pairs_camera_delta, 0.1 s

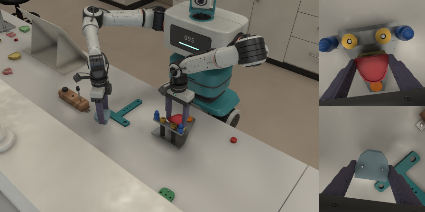R -238 39 1364, -1 78 62, 8 -62 78, 69. L 72 61 1343, -1 78 62, -77 -41 50, 71. Base. Camera 966, 1 -78 -62

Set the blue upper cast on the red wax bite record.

R: position x=+0 y=+0 z=+0 grip=-10 | L: position x=+0 y=+0 z=+0 grip=+13 | base forward=+0 left=+0 turn_left=+0.0
